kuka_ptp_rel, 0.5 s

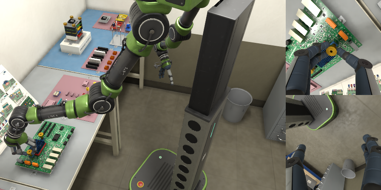R joints 35 19 32 -4 -109 -6, 293 -377 800, -26 18 -95, 83 -46 -31, 126, tips 0 -75 146, 12 74 147, -12 74 147. L joints 42 23 61 -9 -55 -162, 483 593 939, -9 -15 -98, 54 83 -17, 14, tips 0 15 144, 12 -17 147, -12 -17 146. Torso joints 835. Base. Camera -332 883 2000, 39 -60 -70, -83 -56 2

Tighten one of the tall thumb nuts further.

R: PTP_REL {A1 -0.03, A2 -0.03, A3 0.08, A4 0.02, A5 -0.05, A6 0.03}
L: PTP_REL {A1 -1.60, A2 1.70, A3 -2.54, A4 -16.67, A5 -11.52, A6 42.12}
L: GRIP(30.7)
L: SET_thumb({thumb_x 0.0, thumb_y 11.4, thumb_z 1.7})
L: SET_index({index_x 0.0, index_y -6.8, index_z 0.5})
L: SET_middle({middle_x 0.0, middle_y -5.7, middle_z 0.5})
